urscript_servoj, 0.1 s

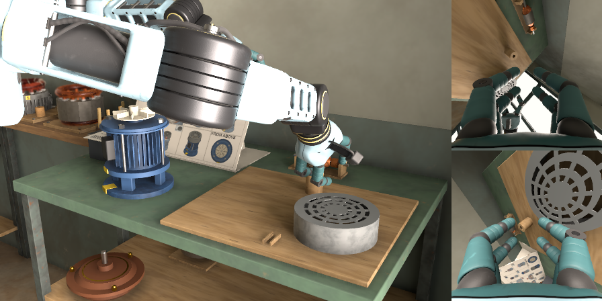R joints 74 53 -93 87 -103 28 25, 639 -204 142, 60 40 -70, -74 -6 -67, 34, tips 18 -25 131, 19 26 131, -19 25 131, -19 -25 131. L joints 84 34 -86 95 -122 53 60, 629 37 262, 62 -36 -70, 74 -2 67, 20, tips 19 18 131, 19 -18 131, -19 -18 131, -19 18 131. Torso joints 769. Base. Camera 39 -885 472, 46 83 -32, 87 -49 -1
servoj([1.2941, 0.9241, -1.6177, 1.5226, -1.7896, 0.4961, 0.4449]) # right
rq_move(176) # right
set_thumb([0.018, -0.025, 0.131]) # right
set_index([0.019, 0.026, 0.131]) # right
set_middle([-0.019, 0.025, 0.131]) # right
set_ring([-0.019, -0.025, 0.131]) # right
servoj([1.4671, 0.5973, -1.4971, 1.6522, -2.1267, 0.9205, 1.0484]) # left
rq_move(209) # left
set_thumb([0.019, 0.018, 0.131]) # left
set_index([0.019, -0.018, 0.131]) # left
set_middle([-0.019, -0.018, 0.131]) # left
set_ring([-0.019, 0.018, 0.131]) # left
set_torso([0.769])
set_base([0.000, 0.000, 0.0000])

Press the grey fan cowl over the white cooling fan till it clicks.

servoj([1.2942, 0.9234, -1.6181, 1.5226, -1.7914, 0.4964, 0.4467]) # right
rq_move(177) # right
set_thumb([0.018, -0.026, 0.131]) # right
set_ring([-0.019, -0.024, 0.131]) # right
servoj([1.4666, 0.5985, -1.4971, 1.6515, -2.1262, 0.9188, 1.0470]) # left
rq_move(210) # left
set_base([-0.003, -0.001, -0.1040])
